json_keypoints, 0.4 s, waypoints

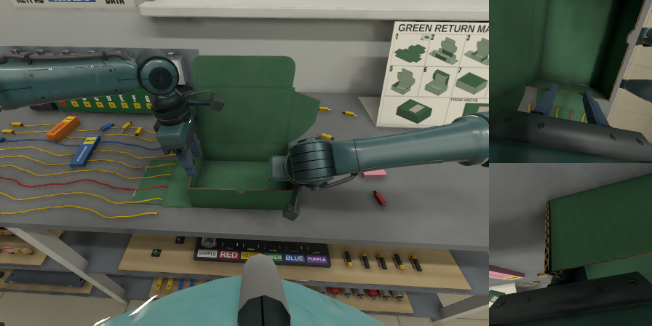R 483 -82 32, 61 1 -79, -3 100 -1, 9. L 466 143 76, 0 -14 -99, -100 0 0, 49. Base. Head 3 46. Camera 109 5 442, 70 4 -71, 6 -100 0
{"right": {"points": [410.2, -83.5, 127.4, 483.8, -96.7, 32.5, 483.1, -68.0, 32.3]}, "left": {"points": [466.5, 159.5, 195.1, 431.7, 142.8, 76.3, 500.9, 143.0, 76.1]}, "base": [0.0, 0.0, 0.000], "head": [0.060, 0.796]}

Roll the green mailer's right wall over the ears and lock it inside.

{"right": {"points": [410.1, -84.2, 130.3, 484.5, -94.3, 35.8, 483.6, -68.5, 35.8]}, "left": {"points": [466.0, 159.5, 187.7, 430.5, 142.9, 69.0, 500.1, 143.2, 68.6]}}
